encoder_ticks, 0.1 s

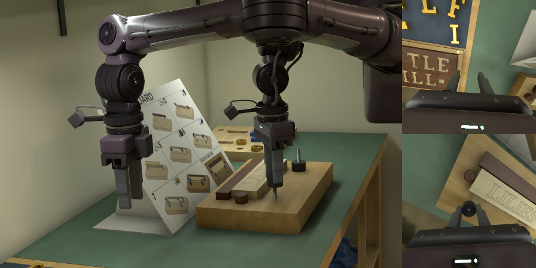R joints 111 -10 -107 101 -66 16 -10, 320 117 101, 0 0 -100, 53 -85 0, 33. L joints 119 57 -126 82 -81 16 111, 516 420 145, 0 0 -100, 0 -100 0, 42. Torso joints 750. Base. Camera 31 1461 514, 31 -92 -22, -95 -30 -6
3309,1934,835,3202,1296,2229,1935,33,3399,2700,617,2978,1123,2234,3310,42,750,0,0,2048

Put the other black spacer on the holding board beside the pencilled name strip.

3288,1926,813,3194,1310,2208,1932,23,3399,2700,617,2979,1123,2233,3310,42,750,0,0,2048
